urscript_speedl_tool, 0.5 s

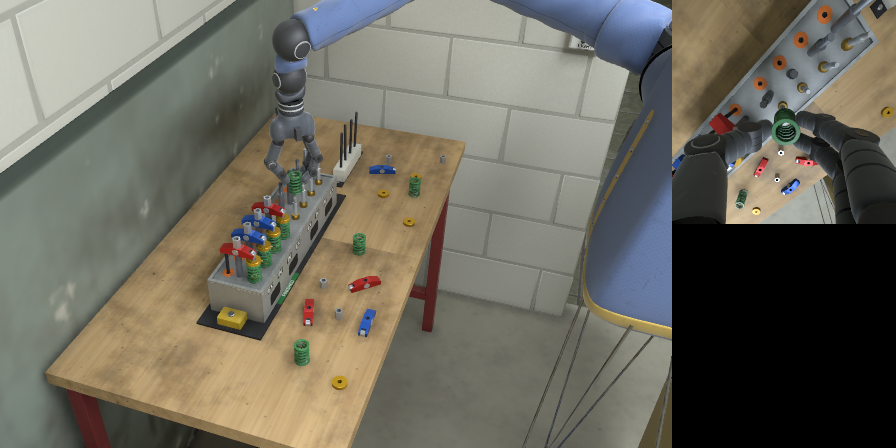R -100 939 1473, 1 100 0, 92 -1 39, 25, tips 0 -25 176, 15 23 178, -15 22 177. Base. Camera 1162, 0 60 80, 100 0 0

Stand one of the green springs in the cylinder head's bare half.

speedl(in_tool([-0.003, -0.010, 0.025, 0.01, 0.03, 0.00]), a=5)
rq_move(239)
set_thumb([0.000, 0.000, 0.000])
set_index([0.000, 0.000, 0.000])
set_middle([0.000, 0.000, 0.000])
set_base([0.000, 0.000, 0.000])
